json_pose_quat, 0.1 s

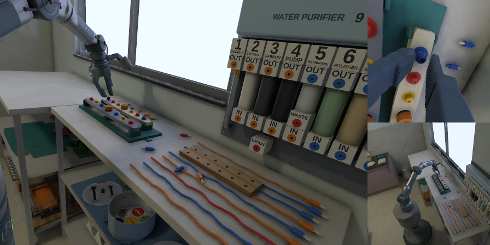R 504 614 927, 30 9 -95, 91 27 31, 21. Base. Camera 292 -493 1197, 50 80 -33, 87 -48 15
{"arm": {"position": [0.504, 0.614, 0.927], "rotation": [0.096, 0.590, 0.792, 0.126], "gripper": 0.021}, "base": [0.000, 0.000, 0.000]}

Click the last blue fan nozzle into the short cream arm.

{"arm": {"position": [0.505, 0.613, 0.919], "rotation": [0.097, 0.591, 0.791, 0.126], "gripper": 0.018}}
